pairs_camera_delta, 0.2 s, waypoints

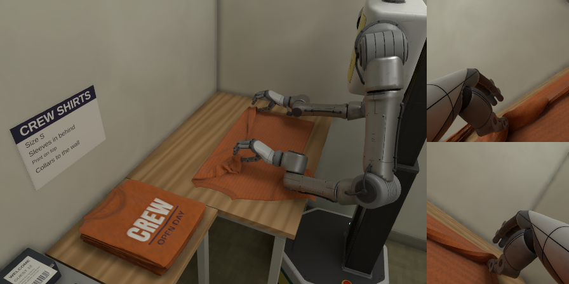R 236 -194 1714, -67 38 64, -61 -77 -19, 33, tips 15 26 134, 24 75 135, 7 75 135, -11 76 132. L 115 52 1326, -71 32 62, 56 79 23, 32, tips 15 -27 134, 25 -75 135, 7 -75 135, -11 -75 132. Base. Camera 854, 0 -83 -56

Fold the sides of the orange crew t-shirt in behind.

R: position x=+5 y=+0 z=-3 rotation rx=-0.8 ry=+0.5 rz=-0.7 grip=+1 thumb thumb_x=+0 thumb_y=+0 thumb_z=+0 index index_x=+0 index_y=+0 index_z=+0 middle middle_x=+0 middle_y=+0 middle_z=+0 ring ring_x=+0 ring_y=+0 ring_z=+0 | L: position x=+5 y=+0 z=-2 rotation rx=+0.0 ry=+0.6 rz=-0.8 grip=+1 thumb thumb_x=+0 thumb_y=+0 thumb_z=+1 index index_x=+0 index_y=+0 index_z=+0 middle middle_x=+0 middle_y=+0 middle_z=+0 ring ring_x=+0 ring_y=+0 ring_z=+0
